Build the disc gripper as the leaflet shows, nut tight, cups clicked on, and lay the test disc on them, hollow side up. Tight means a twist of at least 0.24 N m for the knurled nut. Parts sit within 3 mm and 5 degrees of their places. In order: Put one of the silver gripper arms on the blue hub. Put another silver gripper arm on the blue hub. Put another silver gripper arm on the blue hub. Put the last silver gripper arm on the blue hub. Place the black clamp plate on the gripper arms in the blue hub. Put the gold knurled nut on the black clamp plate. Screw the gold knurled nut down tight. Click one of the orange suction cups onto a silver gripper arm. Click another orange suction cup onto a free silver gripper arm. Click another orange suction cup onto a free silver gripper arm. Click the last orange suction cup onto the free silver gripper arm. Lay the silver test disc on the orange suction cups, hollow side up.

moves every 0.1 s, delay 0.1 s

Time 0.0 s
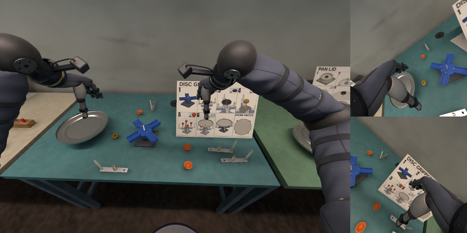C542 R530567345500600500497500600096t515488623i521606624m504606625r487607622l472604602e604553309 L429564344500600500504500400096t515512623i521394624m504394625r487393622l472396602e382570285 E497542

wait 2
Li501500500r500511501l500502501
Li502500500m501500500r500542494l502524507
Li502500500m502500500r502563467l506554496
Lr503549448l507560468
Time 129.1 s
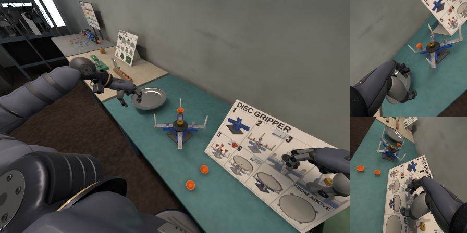C546 R587583279500600500475500597046t515516624i524577626m506577625r490540566l478539559e632571196 L453591368502600507413505450044t515483625i524424626m506424626r490460566l478461560e380560296 E530546

B500500553
L501500500 B500500542
B500500529
R501500499 B500500515
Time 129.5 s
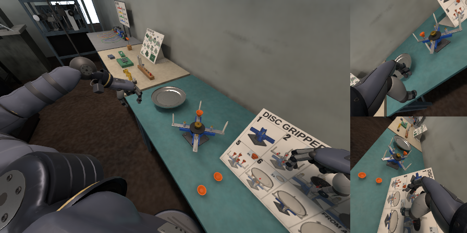C546 R587583279500600500475500597046t515516624i524577626m506577625r490540566l478539559e632571195 L453591368503600507413506450044t515483625i524424626m506424626r490460566l478461560e381560297 E530546

L502500500500501500500
R501500499
hold
hold
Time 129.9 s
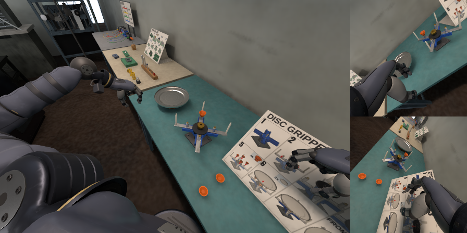C546 R587583279500600501475499597046t515516624i524577626m506577625r490540566l478539559e632571196 L453591368503600507413506451044t515483625i524424626m506424626r490460566l478461560e380560296 E530546

hold
E492500
E468500
E435500
E407500
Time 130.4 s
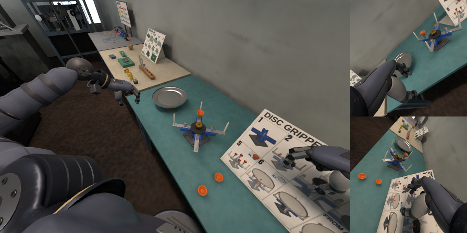C546 R585583283500600501471499596046t515516624i524577626m506577625r490540566l478539559e634571201 L448591366502600507415506447044t515483625i524424626m506424626r490460566l478461560e377560291 E528546

E395500
E405500
E434500
hold
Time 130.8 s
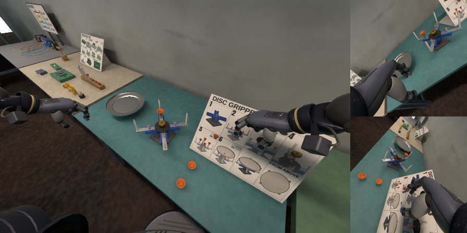C546 R559583312500600501435499576046t515516624i524577626m506577625r490540566l478539559e636571256 L400591333499600507443506418044t515483625i524424626m506424626r490460566l478461560e365560236 E504546

hold
hold
hold
hold
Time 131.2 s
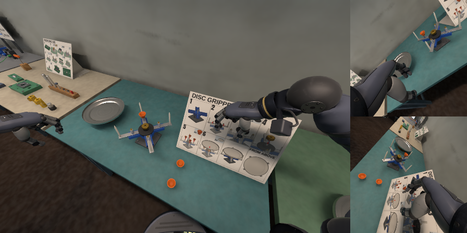C546 R549583318500600500427499568046t515516624i524577626m506577625r490540566l478539559e632571272 L388591320499600507454506412044t515483625i524424626m506424626r490460566l478461560e366560219 E497546

hold
R504495503
R509490507
R515483513
R520478518
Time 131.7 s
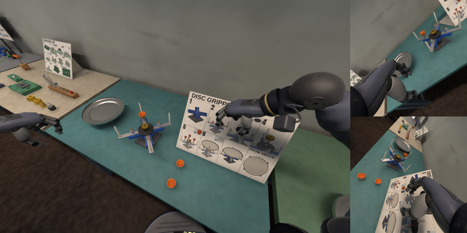C546 R551581319500600500426499568046t515516624i524577626m506577625r490540566l478539559e632570272 L388591320499600507454506412044t515483625i524424626m506424626r490460566l478461560e366560219 E497546

R526474524
R530472529499501501500
R533474532499502501500
R535478534499502501500
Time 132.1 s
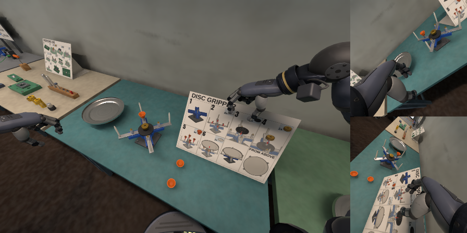C546 R564568331498600500427499569046t515516624i524577626m506577625r490540566l478539559e632566276 L388591320499600507454506412044t515483625i524424626m506424626r490460566l478461560e366560219 E497546

R536485535498502501500
R537494536498503501500
R538506536499503501500
R537517533499503501500
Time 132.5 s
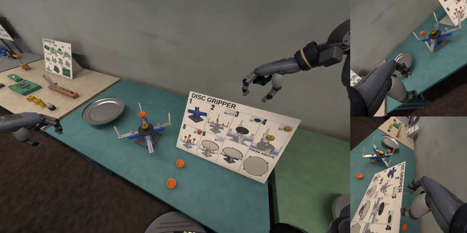C546 R578563345496600497429500571046t515516624i524577626m506577625r490540566l478539559e630566280 L388591320499600507454506412044t515483625i524424626m506424626r490460566l478461560e366560219 E497546

R535527529499503501500
R532534526499503501500
R530539522499503501500
R527542519498503501500
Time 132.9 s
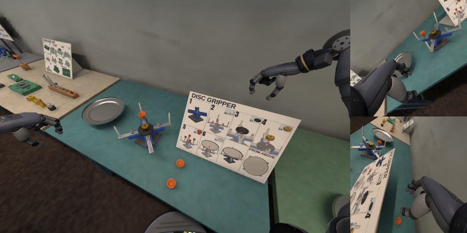C546 R595575359493600495433499574046t515516624i524577626m506577625r490540566l478539559e629570280 L388591320499600507454506412044t515483625i524424626m506424626r490460566l478461560e365560219 E497546

R525545516499503501500
R524546513499503501500
R523547511499502501500
R521546510499502501500
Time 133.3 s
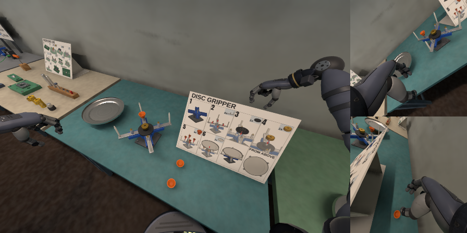C546 R606595365491599492436500577046t515516624i524577626m506577625r490540566l478539559e628575278 L388591320499600507454506412044t515483625i524424626m506424626r490460566l478461560e365560219 E497546

R517542508
R513536505500501500500
R508527503500501500500
R505517502500501500500
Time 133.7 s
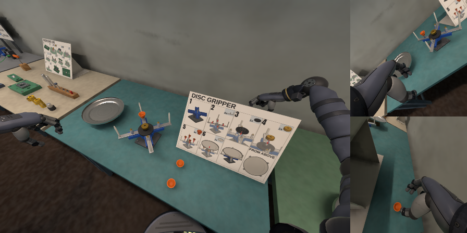C546 R613612368489599491437500578046t515516624i524577626m506577625r490540566l478539559e626579279 L388591320499600507454506412044t515483625i524424626m506424626r490460566l478461560e365560219 E497546

R502509500
R500505500
hold
hold
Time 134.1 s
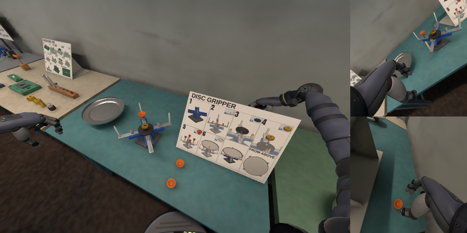C546 R614617368489599491438500578046t515516624i524577626m506577625r490540566l478539559e625581279 L388591320499600507454506412044t515483625i524424626m506424626r490460566l478461560e365560219 E497546

hold
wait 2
R500504500
R500509500
R500515499
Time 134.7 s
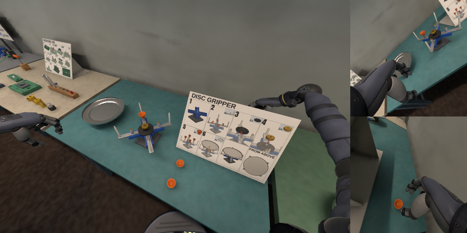C546 R614619368489599491438500578046t515516624i524577626m506577625r490540566l478539559e625582279 L388591320499600507454506412044t515483625i524424626m506424626r490460566l478461560e366560219 E497546

R500520499
R500526500
R500529500e497507499
R500527500
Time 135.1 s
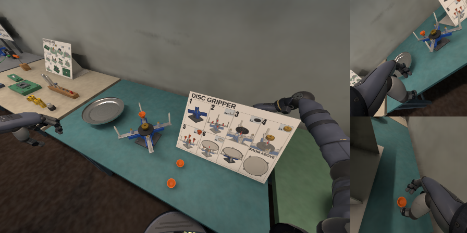C546 R614628368489599491438500578046t515516624i524577626m506577625r490540566l478539559e624584278 L388591320499600507454506412044t515483625i524424626m506424626r490460566l478461560e365560219 E497546

R500522500
R500517500
R501511500
R500506500
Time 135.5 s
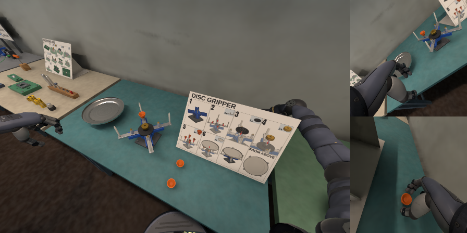C546 R614637368489599491438500578046t515516624i524577626m506577625r490540566l478539559e622587278 L388591320499600507454506412044t515483625i524424626m506424626r490460566l478461560e365560219 E497546

hold
hold
R500500500t500505500i499495500m500496500
Ri499494500m500495500
Rt500505500i500494500m500495500
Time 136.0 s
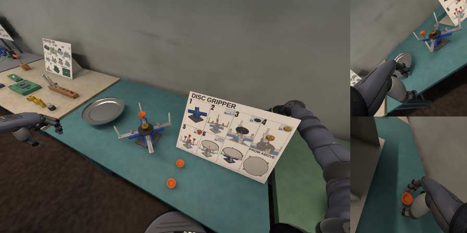C546 R614638368489599491438500578041t515519625i524574626m506575625r490540566l478539559e622588279 L388591320499600507454506412044t515483625i524424626m506424626r490460566l478461560e365560219 E497546

Rt500504500i500494500m500495500
Rt500504500i500494500m500495500
Rt500504500i500493500m500495500
Rt500505500i500493500m500495500
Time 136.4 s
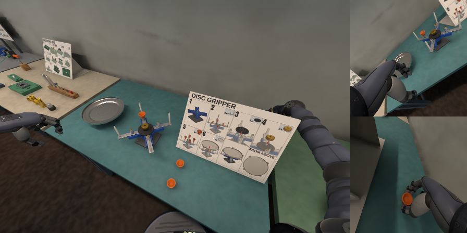C546 R614638368489599491438500578029t515523625i524567626m506569625r490540566l478539559e622588279 L388591320499600507454506412044t515483625i524424626m506424626r490460566l478461560e365560219 E497546

Rt500500499i500499499m500495500
Rm500495500
Rt500504499i500496499m500500499
Rt501510499i499493499m500500499r500500499l501500499
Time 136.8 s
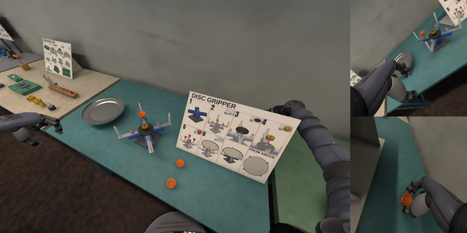C546 R614638368489599491438500578026t515523624i524564625m506563625r490540566l478539559e622588279 L388591320499600507454506412044t515483625i524424626m506424626r490460566l478461560e365560219 E497546

Rr500500497l501500497
Rt501506499i499495499m500498499
R500498500r500500497l500500497
R500496500t501507499i499494499r500500497
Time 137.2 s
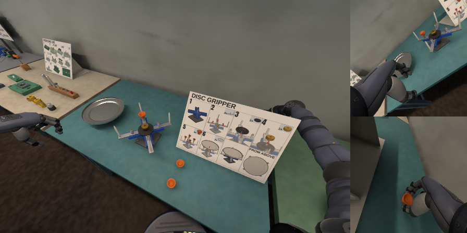C546 R614638368489599491438500578023t515526624i524563626m506564625r490540563l479539557e622588279 L388591320499600507454506412044t515483625i524424626m506424626r490460566l478461560e365560219 E497546

R500491500t501509498i499494498m500497499r500500497l500501498
R500487500r500500497l501501498
R500483500i499493498l501501498
R500482499r500501498l500501498
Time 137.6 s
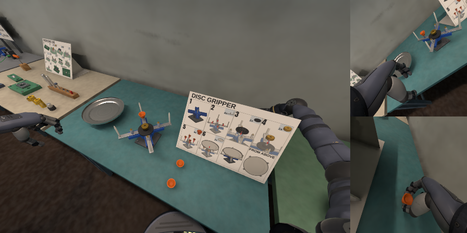C546 R614634368489599491438500578022t515526624i524563625m506564624r490540559l479540554e623586278 L388591320499600507454506412044t515483625i524424626m506424626r490460566l478461560e365560219 E497546

R500487499
R500493500r499501498l500501498
Rt502509498
Rt502510498r500501499l500501499
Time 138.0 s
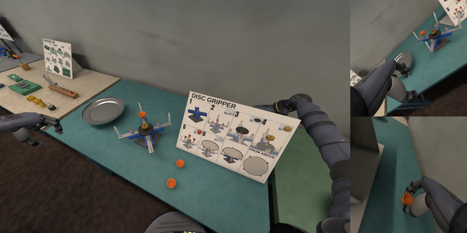C546 R614629368489599491438500578022t514526624i524563626m506564624r490541558l479541552e624585278 L388591320499600507454506412044t515483625i524424626m506424626r490460566l478461560e365560219 E497546

hold
Ri499492498m500497499r500502499
hold
hold
Rt502511498
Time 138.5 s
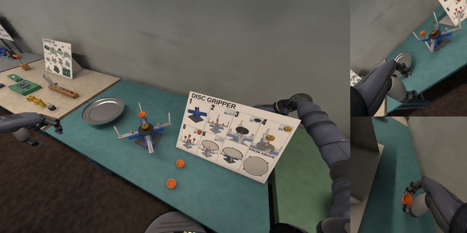C546 R614629368489599491438500578022t515526624i524563626m506564624r490543556l478542551e624585278 L388591320499600507454506412044t515483625i524424626m506424626r490460566l478461560e365560219 E497546

R499500500
Rm500496499
Ri498492497
hold
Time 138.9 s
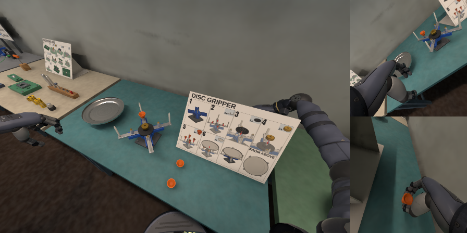C546 R614629368489599491438500578022t515526624i525563626m506564625r490543556l478542551e624585278 L388591320499600507454506412044t515483625i524424626m506424626r490460566l478461560e365560219 E497546

hold
R500493500
R500484500
R500473500
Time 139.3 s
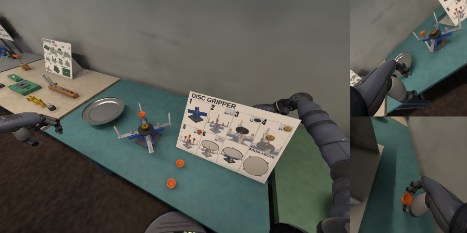C546 R614626368489599491438500578022t515526624i524562625m506563625r490543556l478542551e624584278 L388591320498600507454506412044t515483625i524424626m506424626r490460566l478461560e365560219 E497546

R498464499
R496455499
R493448498
R490446498
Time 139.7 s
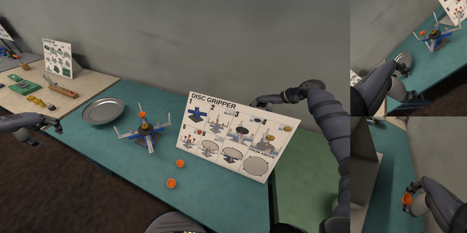C546 R612607368489599492438500578022t515526624i524562625m506563625r490543556l478542551e626578279 L388591320498600507454506412044t515483625i524424626m506424626r490460566l478461560e365560219 E497546

R487447498
R482449497500499500500e501481509
R478450496500498500500e498483512
R473453495500497500500e494487515
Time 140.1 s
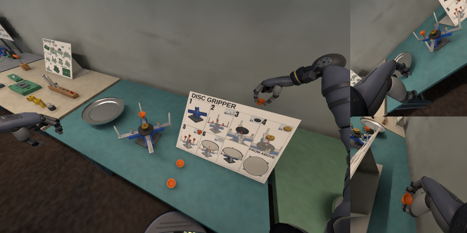C546 R604584367490599492437500577022t515526624i524562625m506563625r490543556l478542551e627570283 L388591320498600507454506412044t515483625i524424626m506424626r490460566l478461560e365560219 E497546

R468456495500496500500e492488516
R464460495500496500500
R460464495500495500500
R456469495500494500500
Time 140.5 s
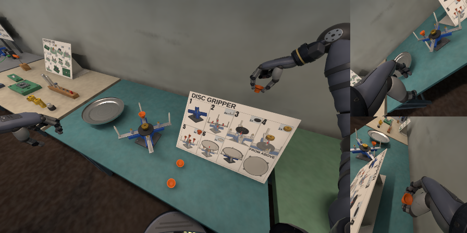C546 R589566365491599491432500573022t515526624i524562625m506563625r490543556l478542551e622565291 L388591320498600507454505412044t515483625i524424626m506424626r490460566l478461560e365560219 E497546

R452473495501494500500
R450478494501494500500
R449483494500493500500
R447488494500493500500
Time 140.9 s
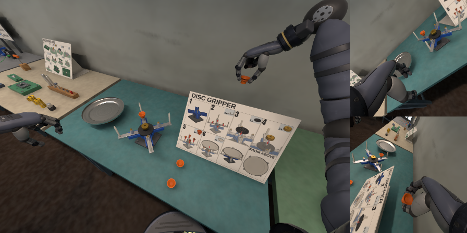C546 R570557363492599492426500567022t515526624i524562625m506563625r490543556l478542551e617563298 L388591320498600507454506412044t515483625i524424626m506424626r490460566l478461560e366560219 E497546

R446492495501493500500
R446496495501492501500
R446500494501492501500
R446505495501493500500
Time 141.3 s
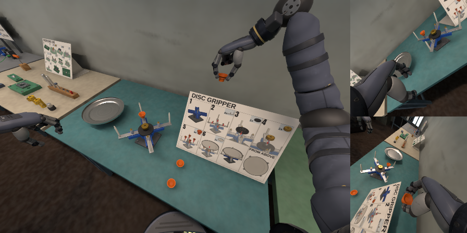C546 R543554360493599492418499557022t515526624i524562625m506563625r490543556l478542551e603562310 L388591320498600507454505412044t515483625i524424626m506424626r490460566l478461560e366560219 E497546

R446508495501493500500
R447512495501493500500
R448516495501493500500e474505511
R450520495501493500500
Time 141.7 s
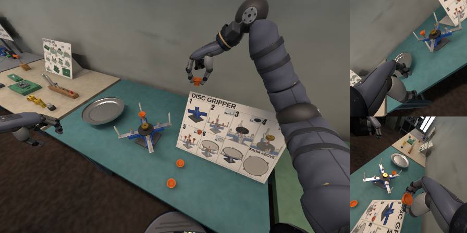C546 R522558359495600492413499549022t515526624i524562625m506563625r490543556l478542551e593563315 L388591320498600507454506412044t515483625i524424626m506424626r490460566l478461560e366560219 E497546

R452524496501494501500
R454529497500495501500
R457532497501496500500
R461537497501496500500
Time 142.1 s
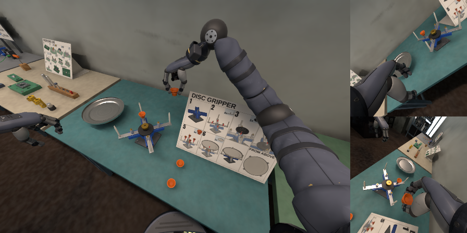C546 R501569358495600492409499541022t515526624i524562625m506563625r490543556l478542551e581567319 L388591320498600507454506412044t515483625i524424626m506424626r490460566l478461560e366560219 E497546

R465541497501496501500
R471545498
R477547498500499500500
R485544499500499500500
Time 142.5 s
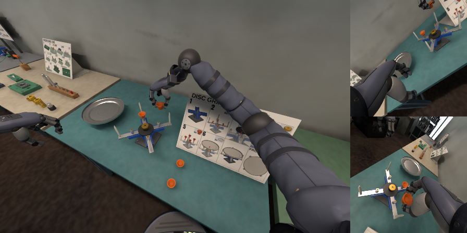C546 R485591357496600493407499537022t515526624i524562625m506563625r490543556l478542551e571579318 L388591320498600507454506412044t515483625i524424626m506424626r490460566l478461560e366560219 E497546

R491538499
R496529499
R499519499
R501510500
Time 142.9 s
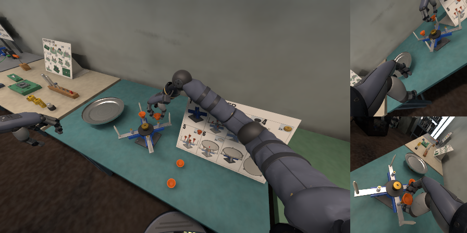C546 R482603356496600493407499536022t515526624i524562625m506563625r490543556l478542551e570585315 L388591320499600507454506412044t515483625i524424626m506424626r490460566l478461560e366560219 E497546

R501505500
R500502500
hold
hold
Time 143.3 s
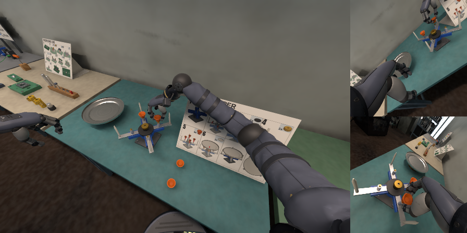C546 R483606357496600493407498536022t515526624i524562625m506563625r490543556l478542551e571587314 L388591320499600507454506412044t515483625i524424626m506424626r490460566l478461560e366560219 E497546

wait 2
Rt503511497i498491497m499497499
R500500500501500500500
R500502500505500500500
R500505500509500500500
